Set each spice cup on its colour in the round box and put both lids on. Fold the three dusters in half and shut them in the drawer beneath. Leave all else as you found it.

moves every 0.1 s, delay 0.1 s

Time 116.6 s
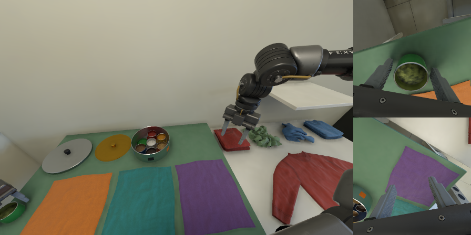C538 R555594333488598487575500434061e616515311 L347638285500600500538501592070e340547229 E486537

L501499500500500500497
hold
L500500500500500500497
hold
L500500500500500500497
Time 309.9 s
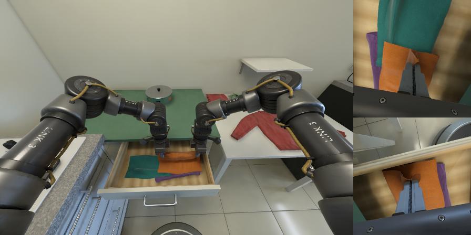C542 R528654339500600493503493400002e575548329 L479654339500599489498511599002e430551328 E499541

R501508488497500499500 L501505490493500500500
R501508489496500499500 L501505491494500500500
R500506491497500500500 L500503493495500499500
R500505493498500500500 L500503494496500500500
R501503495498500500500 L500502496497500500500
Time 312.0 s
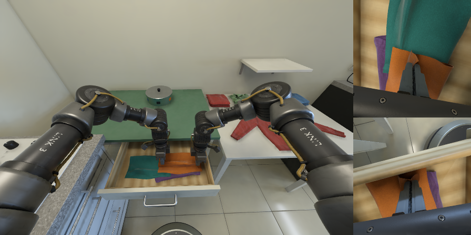C542 R528663332501599487502487401002e575556329 L479663333501597478498522597002e433558328 E499541

R500505499504500500500 L500504500506500500500
R500504499504500500500 L500505499506500500500
R500504500504500500500 L500505499506500501500
R500504500503500500500 L500504500505500501500
R500504500503500500500 L500504500505500500500
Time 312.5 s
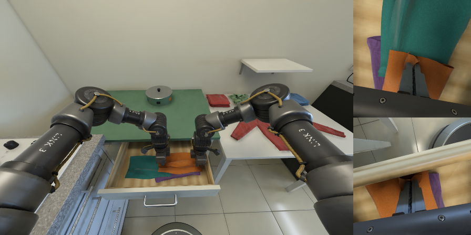C542 R528666332500600494502494400002e575558329 L479665333500599488498512599002e431559328 E499541

R500500500500500500500 L500500500500500500500
R500498500500500500500 L499499500499500500500
hold
hold
hold
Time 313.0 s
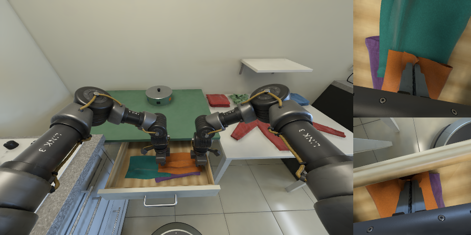C542 R528666332500600495502495400002e575558329 L479665333500599490498510599002e431559328 E499541

L500500500
L500500500501500500500
R500501500501500500500 L500500500503500500500
R500501500502500500500 L500501500504500500500
R501501500502500500500 L500501500504500501500
R501501500502500500500 L500500500504500501500
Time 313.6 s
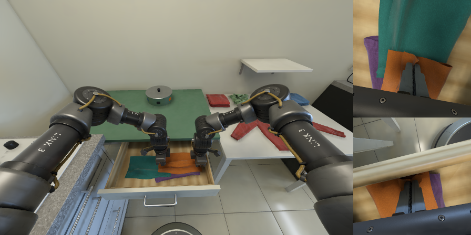C542 R528666332500600497502497400002e575558329 L479665333500600494498506600002e431559328 E499541

R500502500502500500500 L500500500504500500500
R500502500502500500500 L500501500504500500500
R500502500502500500500 L499501500504500500500
R500502500502500500500 L499501499504500500500
R500501499502500500500
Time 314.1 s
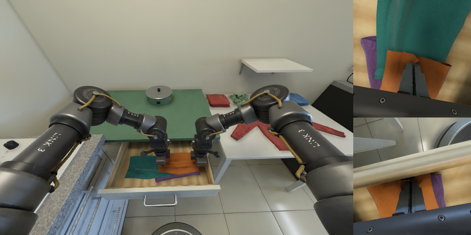C542 R528667332500600500502500400002e576559329 L479665333500600501498499600002e431559328 E499541

R500501499
hold
L500500501
hold
hold
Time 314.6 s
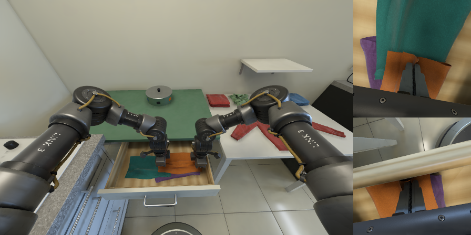C542 R528668332500600502502502400002e575559329 L479665333500600502498498600002e430559328 E499541

hold
hold
L500501499
R501501500
hold
R500502500 L500501500
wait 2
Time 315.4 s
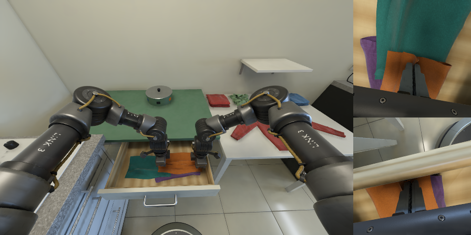C542 R528668332500600502502502400002e575559329 L479665333500600502498498600002e430559328 E499541

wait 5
R501501500500500500510 L500502499500500500513
R501501498 L500501496
R500501496 L500501494
L500500496
R500501498
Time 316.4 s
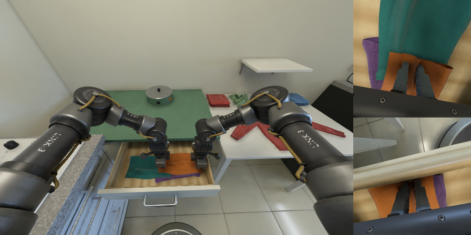C542 R528668331500600502502502400012e576560329 L479666332500600502497498600015e430559328 E499541

hold
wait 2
L500501500499500500500
L500502500498501500500
L500502500497501500500
R500502499 L500502500
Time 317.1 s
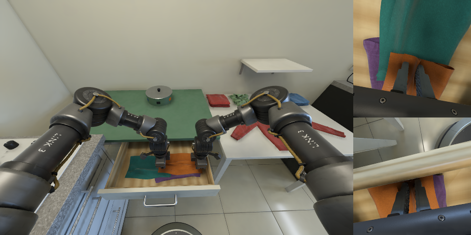C542 R528668331500600502502502400012e576560329 L479666331500600501498499600015e430560328 E499541

hold
R500501499 L500501500
L500502500
hold
R500501500 L500502500
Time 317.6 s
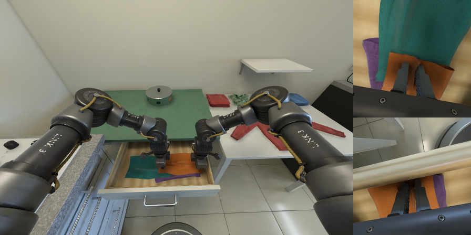C542 R528668331500600502502502400012e576560329 L479667331500600499498501600015e430560328 E499541

hold
hold
L500501500499500500515
L500501497
L500501494
L500501494
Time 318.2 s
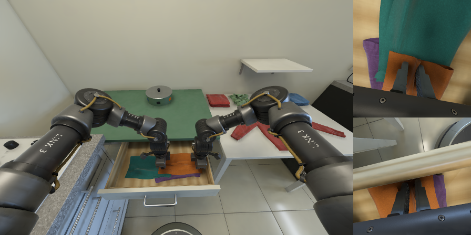C542 R528668331500600502502502400012e576560329 L479667331500600499498501600024e430561328 E499541

hold
hold
hold
R500499499 L500498499
R500495499 L500494499
R500490500 L500490500501499500500
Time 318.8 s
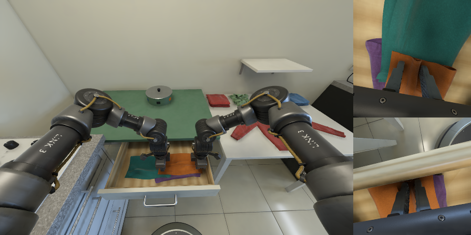C542 R528668331500600502502502400012e576560329 L479667330500600499498501600030e430561328 E499541

R500485500499499500500 L500485501
R500482499 L500482500
R500480499499500500500 L500480499
R501480498 L499480497
R502479499 L499480496
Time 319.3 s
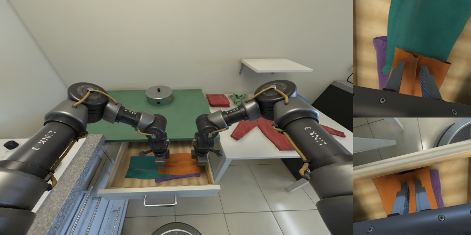C542 R528660330500600500503500400012e577554329 L479659330500600500498500600030e429555328 E499541

R502479497 L498480495500500501500
R503479497 L498480495
R503480496e504481497 L498480495e498482498
R503480497 L497481494500500500500e495483498
R503480496 L497480494e496482497
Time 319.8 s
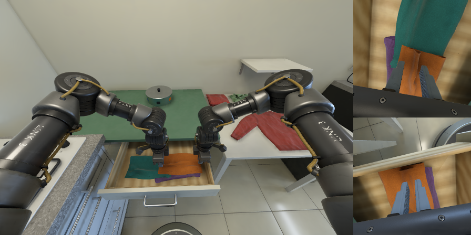C542 R530649329500600500503500400012e580545328 L478649327499600500498500600030e427547327 E499541

R503479496 L497480494
R503480496 L498480494
R503480497 L498480494
R503482497 L498483495
R502484497 L498485495
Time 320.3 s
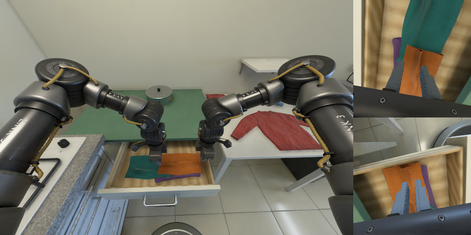C542 R531639327500600500503500400012e583536325 L477638324499600500498500600030e424538325 E499541

R502488498 L499489496
R502492499 L499492498
R501496499 L500495499
hold
hold
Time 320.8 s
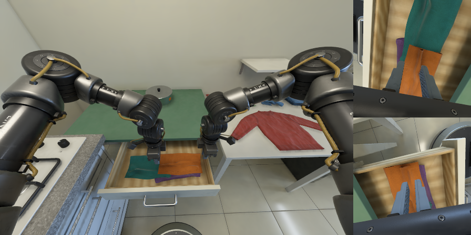C542 R532633326500600500503500400012e585532324 L476633323499600500498500600030e423534324 E499541

hold
R503498500500501500540 L500501496500500500497
R507495499500502500540 L501502491
R512491498500503500540 L502502485
R516489497500504500538 L503502480
R519487497500505500500 L503503475
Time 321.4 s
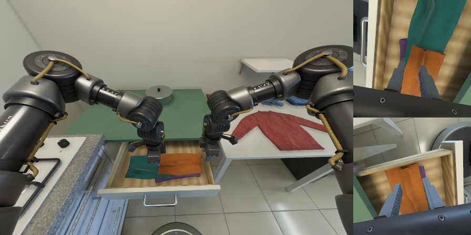C542 R535631326500600500500500400047e588531323 L477633319499600500498500600027e424534324 E499541

R521485496499506500500e522487488 L503504472e511501502
R522484496499506500500e523486487 L503504471500500499500e512501501
R523485496500506500500e524488486 L503504471
R524486495500507500500e525490485 L503504471
R524486495500508500500 L503504471
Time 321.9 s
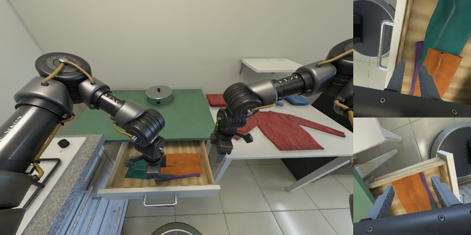C542 R546624324500600500490500401070e599525316 L478635305500600500498500600027e429535325 E499541

R524487495500509500500 L504504471
R525488494500510500500 L504505471
R525490494500511500500 L503508472
R525490494500511499500 L503512475
R525491494499511499500 L503518481501500500500
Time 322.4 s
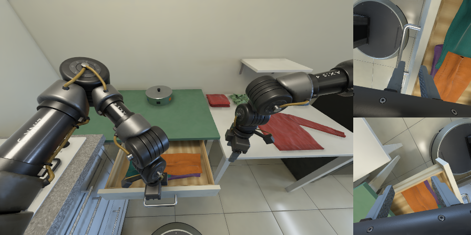C542 R559617321499600500473500404070e613522307 L480638290500600500498500600027e441539326 E499541

R525490494499511500500 L502524486
R523491495500510500500 L501524492502500500500
R519492495500508500500e515495483 L501521495
R514494496500506499500 L500517497
R510496497500505499500 L500512498501500500500
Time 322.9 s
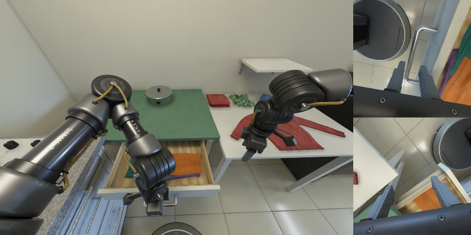C542 R571612318499600500456499410070e624520297 L480649283500600503497497600027e451551326 E499541

R505498499 L500506499
L500502500
hold
hold
hold
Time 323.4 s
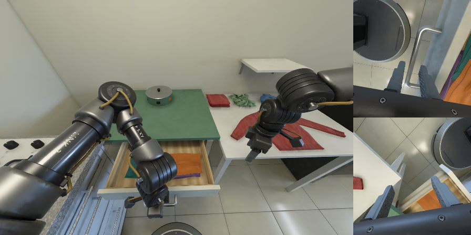C542 R574611318500600500452500412070e626520295 L481653283500600503497497600027e452554326 E499541

L500502500
L500504500
L500506500
L499506500
L499506500
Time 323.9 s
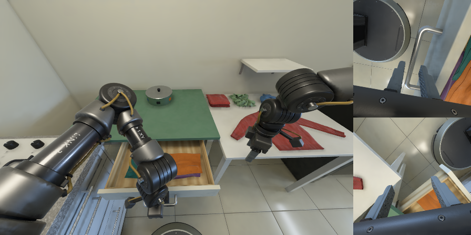C542 R574611318500600500452500412070e626520295 L481654283500600503497497600027e452556326 E499541

L499506501
L500506500
L500506500
L500505500
L500505501
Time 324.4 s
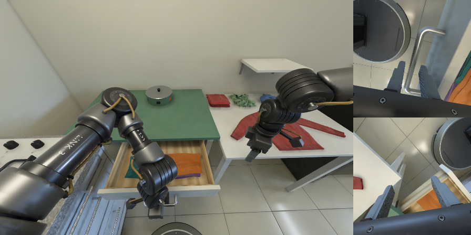C542 R574611318500600500452500412070e626520295 L481657283500600503497497600027e452559326 E499541

L500506500
L500506500
L500506500
L499506500e501502500
L499506500e501502500
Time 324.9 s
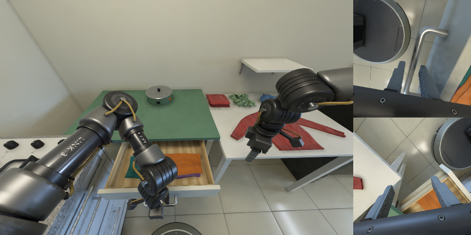C542 R574611318500600500452500412070e626520295 L481660283500600503497497600027e451563326 E499541

L500505500e500505499
L500505500e499505500
L500505500e499505500
L500504500
hold
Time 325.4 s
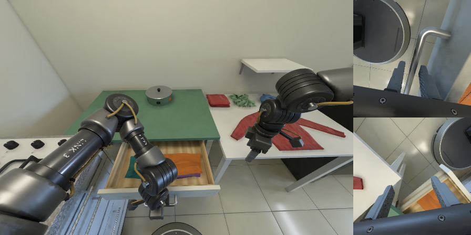C542 R574612318500600500452500412070e626520295 L481664283500600503497497600027e451565326 E499541

hold
hold
L500500500500501500497
hold
L500500500500500500497
hold
